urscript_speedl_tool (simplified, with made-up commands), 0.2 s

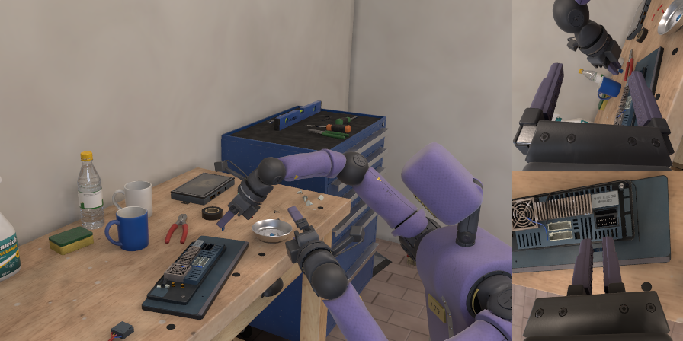R -74 528 1167, -63 77 12, 27 6 96, 10. L 86 464 1001, -27 -16 95, 18 96 21, 68. Camera 1518, 0 32 95, 100 -1 0

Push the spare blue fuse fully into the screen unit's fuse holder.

right: speedl(in_tool([-0.038, 0.014, 0.107, -0.27, 0.14, -0.10]), a=5)
right: rq_move(255)
left: speedl(in_tool([0.001, 0.000, -0.001, 0.00, 0.00, 0.00]), a=5)
left: rq_move(2)
